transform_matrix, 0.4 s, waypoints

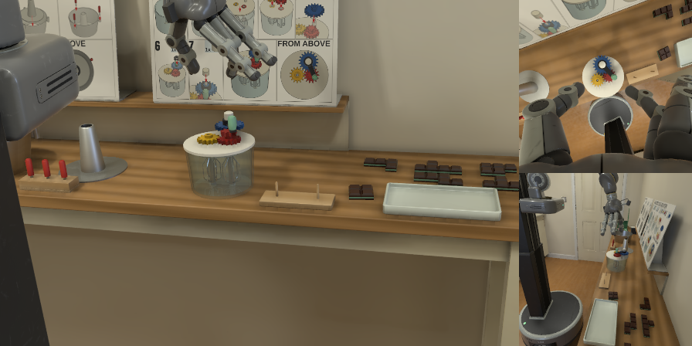R 557 -187 257, 25 -16 -95, -50 -87 1, 71, tips 0 -49 175, 30 120 161, 0 46 176, -30 125 157. Camera -629 -432 523, 92 13 -38, 12 -99 -5
matrix: 0.829 -0.498 0.254 0.557 -0.473 -0.867 -0.156 -0.187 0.298 0.008 -0.954 0.257; gripper: 0.071; thumb: 0.000 -0.049 0.175; index: 0.030 0.120 0.161; middle: 0.000 0.046 0.176; ring: -0.030 0.125 0.157

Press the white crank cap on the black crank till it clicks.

matrix: 0.815 -0.497 0.297 0.537 -0.467 -0.867 -0.172 -0.180 0.344 0.002 -0.939 0.279; thumb: 0.000 -0.048 0.175; index: 0.030 0.122 0.159; ring: -0.030 0.125 0.156
